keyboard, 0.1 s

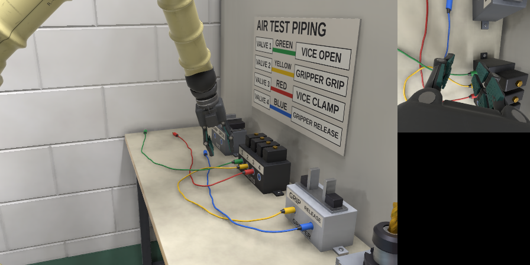R 61 390 1045, 25 95 18, 97 -24 -7, 50. Base. Camera 479, 0 32 95, 100 1 0

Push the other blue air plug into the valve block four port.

> a8 f3 w23 k2 q3 j2
